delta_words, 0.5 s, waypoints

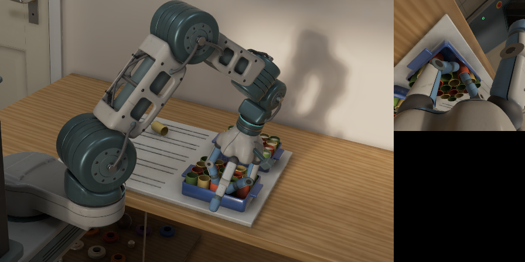R 126 703 1150, -23 97 5, -94 -24 25, 8, tips 0 -14 157, 121 0 141, 0 14 157, -120 0 142. Base. Camera 764, 4 44 90, 100 -9 0

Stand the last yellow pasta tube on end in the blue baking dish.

R left 4 up 26 away 7 cw 1 tipright 1 open 3t500496500i502500498m500504500r497500497 B500500500
